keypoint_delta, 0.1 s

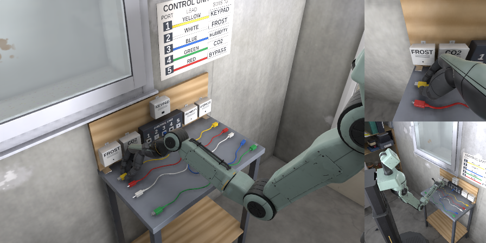R -225 816 818, -50 79 -36, -55 3 84, 6, tips 20 38 148, 21 74 150, 7 53 90, -13 49 80. Base. Camera 834, -1 58 82, 100 1 0

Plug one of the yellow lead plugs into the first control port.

R500502500498500503503500495t499503500i500495500m500500500r500499500 B500500500
